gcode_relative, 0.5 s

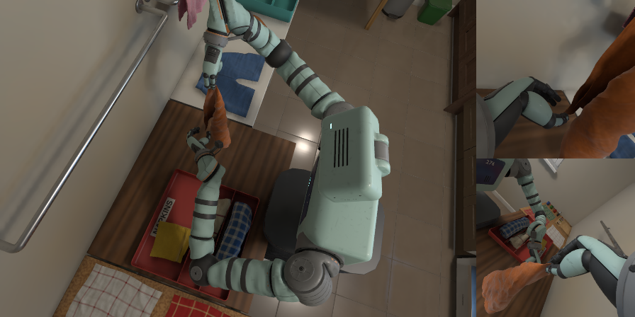R 488 -175 381, 0 8 -100, 1 100 8, 0, tips 13 34 105, 17 40 105, 5 37 105. L 507 -127 167, -3 -88 -47, -100 0 7, 25, tips 13 -21 104, 18 -59 105, 3 -59 105. Base. Camera 315 278 1024, 4 -38 -92, -95 -31 8

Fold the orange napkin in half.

T2 G91 G1 X0.1 Y-0.7 Z-0.3 A0.0 B0.0 C0.0 S26.3
